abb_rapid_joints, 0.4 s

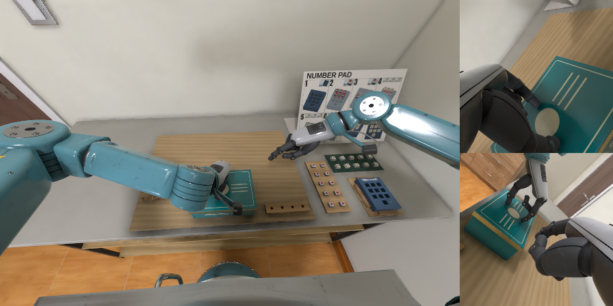R joints 64 64 -63 105 116 -60 -59, 435 -209 952, 2 20 -98, 7 98 20, 0, tips 33 78 94, 29 110 121, 5 40 64. L joints 84 21 -103 128 32 -86 95, 375 5 895, 0 -1 -100, -95 31 -1, 32, tips 15 -14 124, 15 -78 125, 7 -43 74. Torso joints 302. Base. Camera 143 -4 1352, 62 -4 -78, -6 -100 0
T_ROB_R: MoveAbsJ [64.4,63.9,-63.3,105.1,115.5,-60.1,-58.9], vmax, fine, tool0;
T_ROB_R: g_MoveTo 0.0;
T_ROB_R: Set_thumb [32.7,78.1,94.3];
T_ROB_R: Set_index [28.9,110.3,120.9];
T_ROB_R: Set_middle [5.4,40.0,64.1];
T_ROB_L: MoveAbsJ [84.2,21.1,-103.0,128.0,31.8,-85.6,94.9], vmax, fine, tool0;
T_ROB_L: g_MoveTo 32.0;
T_ROB_L: Set_thumb [15.1,-13.8,124.1];
T_ROB_L: Set_index [15.3,-78.3,125.4];
T_ROB_L: Set_middle [6.6,-43.1,74.0];
Set_torso [302.5];
Set_base [0.0,0.0,0.0];

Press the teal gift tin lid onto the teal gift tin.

T_ROB_R: MoveAbsJ [64.5,64.1,-63.2,105.4,115.5,-60.1,-58.7], vmax, fine, tool0;
T_ROB_R: Set_thumb [32.7,78.0,94.3];
T_ROB_R: Set_index [28.8,110.2,121.0];
T_ROB_R: Set_middle [5.4,40.0,64.0];
T_ROB_L: MoveAbsJ [86.4,21.6,-102.2,129.9,34.5,-86.1,94.5], vmax, fine, tool0;
T_ROB_L: g_MoveTo 31.7;
T_ROB_L: Set_thumb [16.1,-16.3,124.4];
T_ROB_L: Set_index [15.9,-84.0,126.3];
T_ROB_L: Set_middle [6.6,-43.1,74.1];
Set_torso [301.6];
